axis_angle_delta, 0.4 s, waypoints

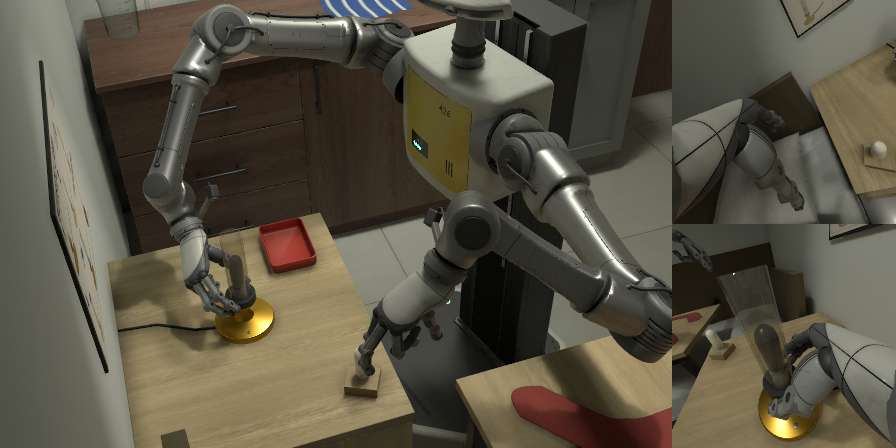R 613 36 83, -51 50 -70, 70 72 0, 69, tips 12 8 134, 26 93 136, 6 94 135, -11 44 71. L 506 445 252, 0 0 -100, -100 0 0, 104, tips 9 10 133, 26 -112 135, 6 -113 135, -11 -44 72. Base. Camera 984 1162 1228, -36 -68 -64, -86 50 -5

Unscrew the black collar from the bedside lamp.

right position: -0.4 -0.1 -0.1; rotation: -0.02 0.00 -1.00 35.2; gripper: 6.9; index: 0.0 0.1 0.0; middle: 0.0 0.0 0.1; ring: 0.0 0.0 -0.1
left position: 0.0 0.0 0.0; rotation: 0.83 -0.54 0.12 0.1; thumb: 0.0 0.0 0.0; index: -0.1 0.0 0.0; ring: 0.0 0.0 0.0
base: 0.0 0.0 0.0
